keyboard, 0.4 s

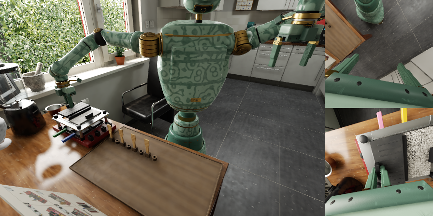R -539 444 823, 0 100 -1, 87 0 -50, 12. L 444 141 573, 0 100 0, 99 0 11, 110. Base. Camera 595, 0 49 87, 100 0 0

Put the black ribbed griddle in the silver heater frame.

R> f11 x12
